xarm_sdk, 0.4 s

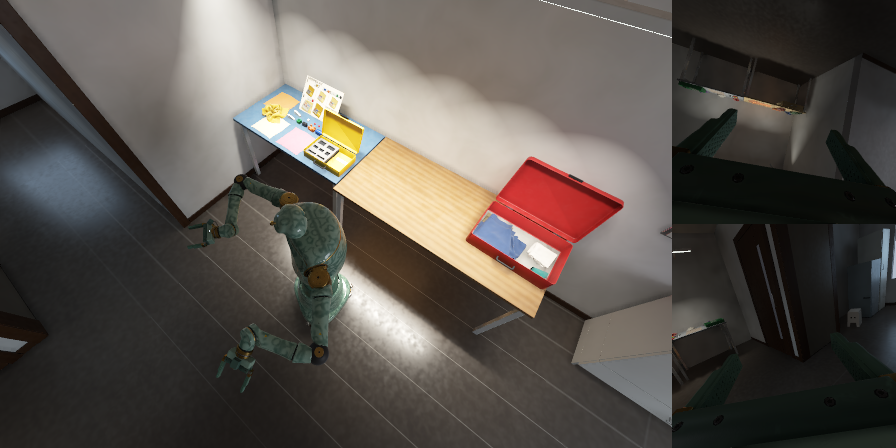R 613 -272 386, 98 -17 0, -17 -98 0, 110. L 554 486 381, 67 58 -47, -66 75 -1, 110. Base. Camera 179 689 1720, -21 -48 -86, -92 38 1
right.set_servo_cartesian([613.1, -271.6, 385.9, 123.4, -90.0, 46.7])
right.set_gripper_position(847)
left.set_servo_cartesian([553.8, 486.0, 381.0, -178.2, 62.1, -137.3])
left.set_gripper_position(847)
base.move(0.0, 0.0, 0.0)

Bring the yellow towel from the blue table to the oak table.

right.set_servo_cartesian([614.0, -271.7, 385.3, 142.8, -89.9, 27.2])
left.set_servo_cartesian([554.7, 485.8, 380.7, -178.2, 62.0, -137.2])
base.move(19.6, -11.7, -2.6)
